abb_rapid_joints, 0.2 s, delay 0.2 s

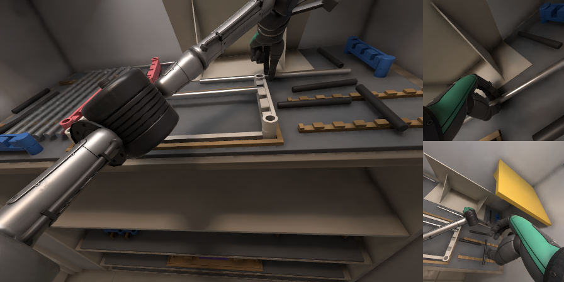R joints 155 3 -79 47 -92 103 -136, 570 8 353, 0 0 -100, 100 0 0, 27, tips 15 26 124, 24 68 125, 6 68 125, -10 40 67, -21 39 59. L joints 108 7 -61 45 39 -83 47, 783 98 27, 0 0 -100, -96 -28 0, 11, tips 15 -33 125, 24 -58 126, 6 -59 125, -10 -41 60, -21 -40 55. Torso joints 95. Base. Head 22 23. Camera 237 35 263, 67 35 -66, 36 -93 -13
T_ROB_R: MoveAbsJ [154.6,3.4,-79.1,47.3,-92.1,103.5,-135.6], vmax, fine, tool0;
T_ROB_R: g_MoveTo 26.7;
T_ROB_R: Set_thumb [15.2,25.9,124.1];
T_ROB_R: Set_index [23.6,67.5,125.3];
T_ROB_R: Set_middle [6.0,67.7,125.4];
T_ROB_R: Set_ring [-9.9,40.0,66.5];
T_ROB_R: Set_little [-21.0,39.2,59.5];
T_ROB_L: MoveAbsJ [107.7,7.3,-60.8,44.9,39.4,-83.1,46.5], vmax, fine, tool0;
T_ROB_L: g_MoveTo 10.8;
T_ROB_L: Set_thumb [14.5,-32.7,124.6];
T_ROB_L: Set_index [24.4,-57.9,125.6];
T_ROB_L: Set_middle [6.5,-59.0,125.1];
T_ROB_L: Set_ring [-10.0,-40.6,60.0];
T_ROB_L: Set_little [-21.1,-39.8,55.0];
Set_torso [94.6];
Set_base [0.0,0.0,0.0];
Set_head [22.3,22.8];

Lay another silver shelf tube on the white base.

T_ROB_R: MoveAbsJ [154.7,3.5,-79.1,47.6,-92.1,103.5,-135.4], vmax, fine, tool0;
T_ROB_R: g_MoveTo 26.4;
T_ROB_R: Set_thumb [15.2,25.5,124.3];
T_ROB_R: Set_index [23.6,67.4,125.5];
T_ROB_R: Set_middle [6.0,67.9,125.5];
T_ROB_R: Set_ring [-9.8,40.2,66.0];
T_ROB_R: Set_little [-21.1,39.2,58.9];
T_ROB_L: MoveAbsJ [110.0,7.6,-59.7,45.6,39.6,-85.6,45.6], vmax, fine, tool0;
T_ROB_L: g_MoveTo 0.0;
T_ROB_L: Set_thumb [16.5,-48.9,119.0];
T_ROB_L: Set_index [22.5,-49.0,122.5];
T_ROB_L: Set_middle [6.0,-52.8,122.2];
T_ROB_L: Set_ring [-10.0,-41.6,57.4];
T_ROB_L: Set_little [-21.1,-40.3,52.8];
